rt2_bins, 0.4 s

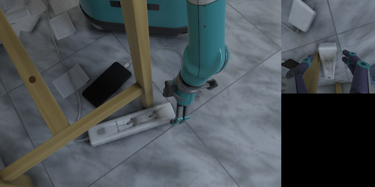R 479 138 58, 13 -25 -96, 89 46 0, 68, tips 0 -42 122, 10 40 123, -10 40 123. Camera 722 144 688, -39 -14 -91, -18 98 -7

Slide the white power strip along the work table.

0 131 124 107 129 128 128 91 128 128 128 128 128 128 128 128 128
